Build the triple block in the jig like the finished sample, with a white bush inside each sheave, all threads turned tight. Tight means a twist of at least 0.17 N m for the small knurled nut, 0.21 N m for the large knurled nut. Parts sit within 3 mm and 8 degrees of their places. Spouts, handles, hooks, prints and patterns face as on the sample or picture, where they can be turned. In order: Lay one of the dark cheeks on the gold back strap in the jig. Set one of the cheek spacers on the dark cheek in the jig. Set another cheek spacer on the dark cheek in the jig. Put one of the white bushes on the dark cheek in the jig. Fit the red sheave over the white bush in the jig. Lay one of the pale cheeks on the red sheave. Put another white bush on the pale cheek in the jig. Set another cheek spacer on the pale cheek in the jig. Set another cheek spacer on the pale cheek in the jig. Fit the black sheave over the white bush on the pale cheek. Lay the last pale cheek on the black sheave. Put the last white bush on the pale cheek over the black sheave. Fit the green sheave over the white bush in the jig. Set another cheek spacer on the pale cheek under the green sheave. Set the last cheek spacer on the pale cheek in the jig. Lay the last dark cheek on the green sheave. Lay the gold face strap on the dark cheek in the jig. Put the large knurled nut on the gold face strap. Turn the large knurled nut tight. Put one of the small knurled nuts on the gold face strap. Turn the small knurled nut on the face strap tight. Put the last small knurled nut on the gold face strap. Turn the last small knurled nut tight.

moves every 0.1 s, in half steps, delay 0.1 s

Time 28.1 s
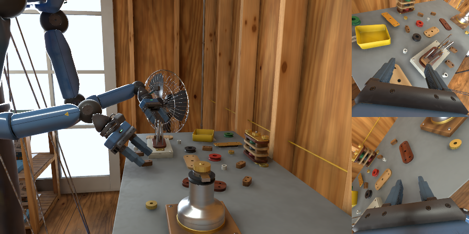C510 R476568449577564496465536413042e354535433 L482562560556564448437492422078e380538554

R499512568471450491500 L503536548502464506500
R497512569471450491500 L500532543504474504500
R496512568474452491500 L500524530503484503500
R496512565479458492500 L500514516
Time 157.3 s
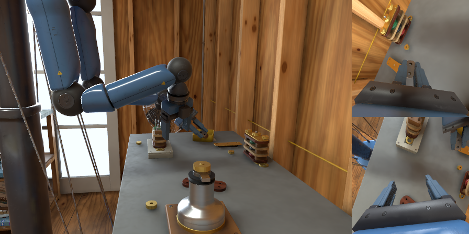C510 R499552466495592539579480558078e425518432 L529566517574565481433569474021e407518537

L479486494548542487500
L478488496546540489500
L479490497546540489500
L479490497548540487500
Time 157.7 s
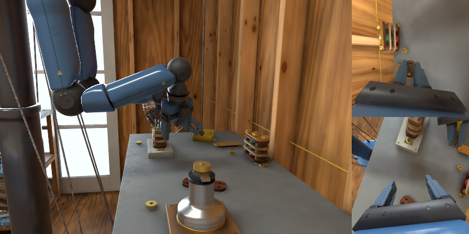C510 R499552466495592539579480558078e425518432 L524563516574565481439576522021e402518538

L479490497548540487500
L479490497546540489500
L476492500547540490500
L477492501549540489500
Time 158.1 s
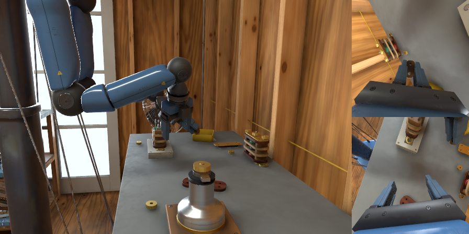C510 R499552466495592539579480558078e425518432 L519561516574565482459565564021e397518539

L479492503547540490500
L479494503547540490500
L480492504547540490500
L480494504547540490500
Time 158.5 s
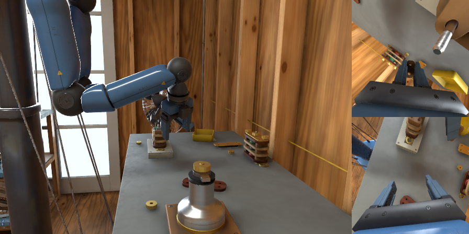C510 R499552466495592539579480558078e425518432 L514560516573566483488537592021e392518540

L480492504547540490500
L481492506549540489500
L480492507549540492500
L481492506549540492500
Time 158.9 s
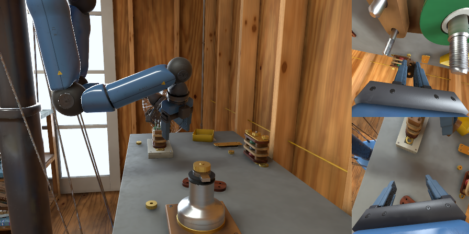C510 R499552466495592539579480558078e425518432 L511559518573566485515506599021e389517540

L483492507549540492500
L484492509549540492500
L482492510549540492500
L482490510549538492500
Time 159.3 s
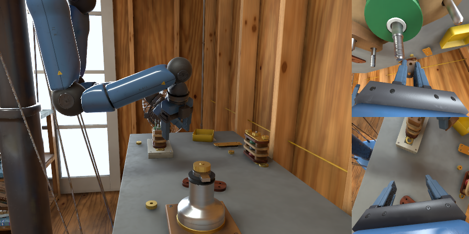C510 R499552466495592539579480558078e425518432 L507557519573567487544468584021e385517541

L485490510549538494500
L485490510549540494500
L484490512549540494500
L485490510549540494500
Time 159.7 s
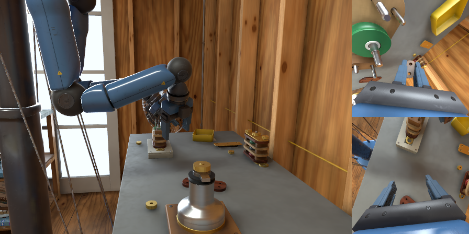C510 R499552466495592539579480558078e425518432 L503555522573568490562440550021e382516542

L487488512549540494500
L487488512549540494500
L485488510549540494500
L485488510549538494500
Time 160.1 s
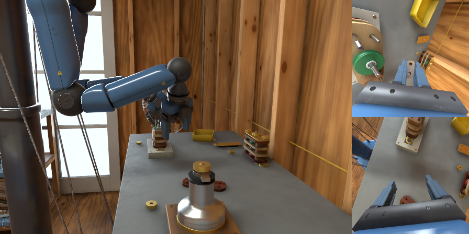C510 R499552466495592539579480558078e425518432 L500552524573568493568427504021e379515542

L485488513550538496500
L484488515551540497500
L485488516550540499500
L484490515550538499500
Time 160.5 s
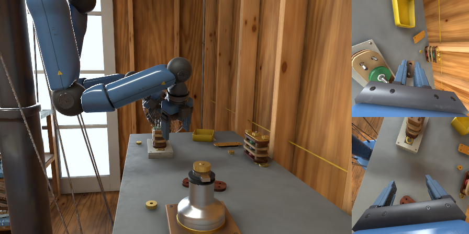C510 R499552466495592539579480558078e425518432 L496549528573568497558435451021e374514543

L482490516550538499500
L482490519549538502500
L480490520549538502500
L480492523549538502500
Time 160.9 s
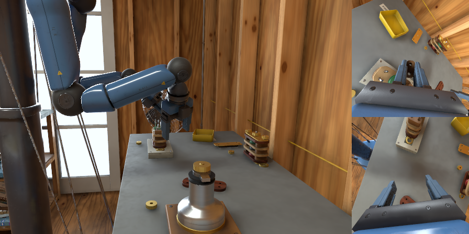C510 R499552466495592539579480558078e425518432 L492547532573569502538462416021e370512543

L480494526546534504500
L479498524542530505500
L482502522535524506500
L485506519527518506500
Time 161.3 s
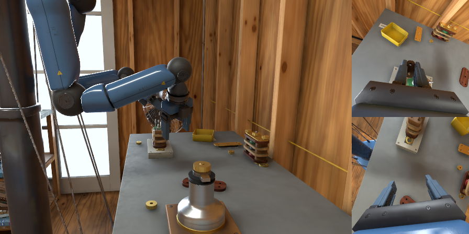C510 R499552466496592539579480558078e425518432 L487547537571570507518492402021e366511542

L489508515517510504500
L494510511507504502500
L497508505
L499502501
